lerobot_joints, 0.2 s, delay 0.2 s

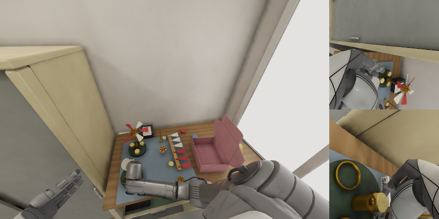R joints 16 13 -47 89 -16 -60 17, 601 -82 858, 27 -36 -89, 82 57 2, 19, tips 15 26 134, 17 75 136, 7 48 67, -11 47 60. L joints 4 30 0 144 -135 79 -37, 466 115 1212, 54 -84 -1, -45 -30 84, 104, tips 9 10 133, 25 -112 135, 6 -113 135, -11 -113 131. Torso joints 909. Base. Camera 128 -47 1626, 69 -45 -56, -55 -84 0
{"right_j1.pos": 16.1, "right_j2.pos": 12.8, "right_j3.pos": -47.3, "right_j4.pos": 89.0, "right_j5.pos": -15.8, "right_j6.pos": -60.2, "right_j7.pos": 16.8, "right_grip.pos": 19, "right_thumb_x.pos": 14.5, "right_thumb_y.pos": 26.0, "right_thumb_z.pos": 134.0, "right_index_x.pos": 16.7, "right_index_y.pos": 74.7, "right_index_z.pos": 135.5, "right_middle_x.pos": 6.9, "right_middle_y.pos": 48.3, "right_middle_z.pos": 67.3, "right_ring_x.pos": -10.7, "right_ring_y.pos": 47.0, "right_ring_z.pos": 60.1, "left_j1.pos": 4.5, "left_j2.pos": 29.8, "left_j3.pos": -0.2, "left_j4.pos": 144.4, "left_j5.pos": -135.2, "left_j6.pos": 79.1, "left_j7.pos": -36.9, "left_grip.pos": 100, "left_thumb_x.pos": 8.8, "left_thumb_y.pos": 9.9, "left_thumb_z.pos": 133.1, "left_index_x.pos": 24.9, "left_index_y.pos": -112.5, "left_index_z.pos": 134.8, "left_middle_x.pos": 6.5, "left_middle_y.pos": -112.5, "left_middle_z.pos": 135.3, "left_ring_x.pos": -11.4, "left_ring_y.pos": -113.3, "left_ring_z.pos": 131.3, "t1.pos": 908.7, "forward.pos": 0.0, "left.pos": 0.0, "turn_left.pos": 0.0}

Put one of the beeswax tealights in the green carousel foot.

{"right_j1.pos": 16.2, "right_j2.pos": 13.1, "right_j3.pos": -46.8, "right_j4.pos": 90.3, "right_j5.pos": -14.1, "right_j6.pos": -60.9, "right_j7.pos": 16.2, "right_grip.pos": 22, "right_thumb_x.pos": 13.8, "right_thumb_y.pos": 22.7, "right_thumb_z.pos": 134.1, "right_index_x.pos": 16.8, "right_index_y.pos": 77.6, "right_index_z.pos": 135.6, "right_middle_x.pos": 6.9, "right_middle_y.pos": 48.3, "right_middle_z.pos": 67.3, "right_ring_x.pos": -10.7, "right_ring_y.pos": 47.1, "right_ring_z.pos": 60.1, "left_j1.pos": 4.5, "left_j2.pos": 29.8, "left_j3.pos": -0.2, "left_j4.pos": 144.4, "left_j5.pos": -135.2, "left_j6.pos": 79.1, "left_j7.pos": -36.9, "left_grip.pos": 100, "left_thumb_x.pos": 8.8, "left_thumb_y.pos": 9.9, "left_thumb_z.pos": 133.1, "left_index_x.pos": 24.9, "left_index_y.pos": -112.5, "left_index_z.pos": 134.8, "left_middle_x.pos": 6.5, "left_middle_y.pos": -112.5, "left_middle_z.pos": 135.3, "left_ring_x.pos": -11.4, "left_ring_y.pos": -113.3, "left_ring_z.pos": 131.3, "t1.pos": 908.7, "forward.pos": 0.0, "left.pos": -0.1, "turn_left.pos": 0.0}
